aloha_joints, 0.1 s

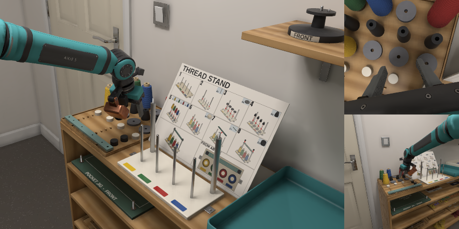R joints 16 -1 111 12 50 149, 689 -145 72, 36 6 -93, 16 -99 0, 62. Camera -221 -841 648, 77 44 -46, 52 -86 4
[0.281, -0.011, 1.946, 0.205, 0.871, 2.593, 0.57]

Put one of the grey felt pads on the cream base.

[0.256, 0.020, 1.933, 0.207, 0.849, 2.604, 0.57]
